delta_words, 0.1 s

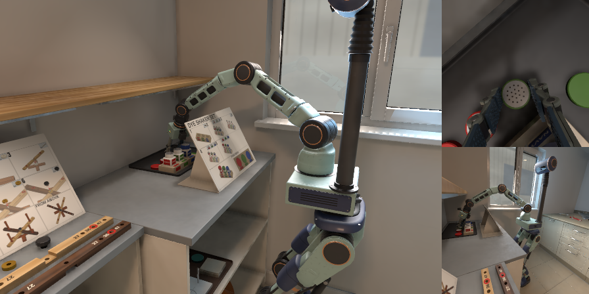R -238 503 1587, -26 90 34, 79 0 61, 45. Base. Camera 534, 0 28 96, 100 -1 0

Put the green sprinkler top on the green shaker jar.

R up 7 tipaway 0 close 9 B500500500
